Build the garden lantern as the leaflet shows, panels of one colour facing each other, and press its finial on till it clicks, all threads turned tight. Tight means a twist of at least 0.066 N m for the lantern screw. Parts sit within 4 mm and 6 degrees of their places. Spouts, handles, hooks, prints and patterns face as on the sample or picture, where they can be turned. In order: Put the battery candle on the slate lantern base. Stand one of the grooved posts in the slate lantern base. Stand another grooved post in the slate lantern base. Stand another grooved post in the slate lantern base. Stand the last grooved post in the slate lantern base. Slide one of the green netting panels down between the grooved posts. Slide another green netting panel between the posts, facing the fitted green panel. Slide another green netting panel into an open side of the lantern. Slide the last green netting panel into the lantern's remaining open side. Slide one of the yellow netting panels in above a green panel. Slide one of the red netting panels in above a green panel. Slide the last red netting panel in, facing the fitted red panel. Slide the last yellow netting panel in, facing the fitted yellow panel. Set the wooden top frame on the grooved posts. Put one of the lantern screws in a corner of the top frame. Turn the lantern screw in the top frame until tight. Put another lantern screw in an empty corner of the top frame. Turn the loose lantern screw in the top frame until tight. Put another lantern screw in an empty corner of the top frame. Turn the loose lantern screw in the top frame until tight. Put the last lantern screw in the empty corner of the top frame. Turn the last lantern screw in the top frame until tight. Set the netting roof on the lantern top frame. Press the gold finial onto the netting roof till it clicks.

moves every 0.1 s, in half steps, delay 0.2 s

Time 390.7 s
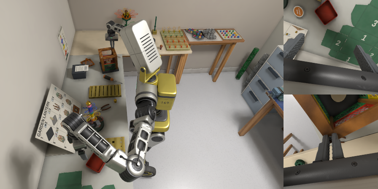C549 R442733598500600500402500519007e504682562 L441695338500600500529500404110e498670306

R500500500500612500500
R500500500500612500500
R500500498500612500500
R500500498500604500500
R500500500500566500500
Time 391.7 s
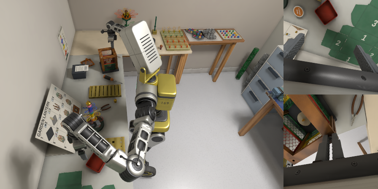C549 R442733598500600500505500600007e504683562 L441695338500600500529500404110e498670306

R500500500500390500500
R500500500498388500500
R500502500500388500500
R500500500500388500500
R500500500500388500500
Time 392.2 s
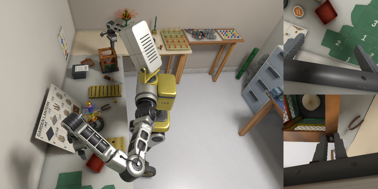C549 R442733598500600500428500569015e504683562 L441695338500600500529500404110e498670306

R500500500500390500500
R500500500500390500500
R500500500500388500500
R500500500500388500500
R500500500500388500500e498494498
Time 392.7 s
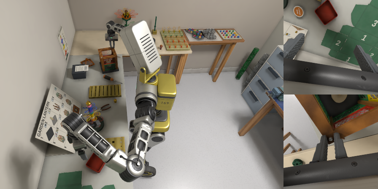C549 R441733598500600500407500463015e504683562 L441695338500600500529500404110e498670306

R500498500500388500500
R500498500500388500500
R500502500500388500500
R500500500500390500500
R500500500500390500500
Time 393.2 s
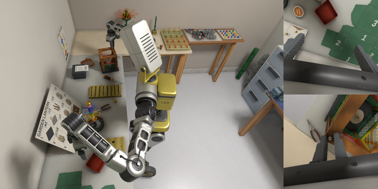C549 R442733598500600500475500403015e504683562 L440695338500600500529500404110e498670306

R500500500500388500500
R498500500500388500500
R500500500500388500500
R500500500500388500500e502494500 Le500500502
R500500500500388500500
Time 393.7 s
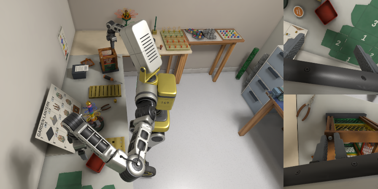C549 R441733598500600500578500437015e503683562 L440695338500600500529500404110e498670306

R500498500500390502500
R500500500500390500500
R500500502500388500500
R500500500500396500500
R500500500500434502500
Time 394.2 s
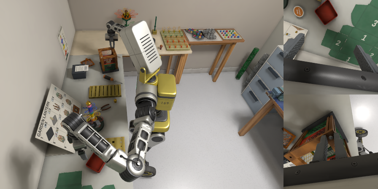C549 R441733598500600500597500525015e503683562 L441695338500600500529500404110e498670306

hold
R500500500500496500500
hold
hold
R500500500500548500492
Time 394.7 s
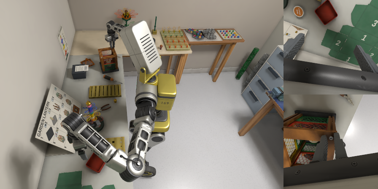C549 R441733598500600500579500561015e504683562 L440695338500600500529500404110e498670306

R500500500500594500500
R500500500500610500500e500496498
R500500500500610500500
R500500500500612500500
R500500500500612500497
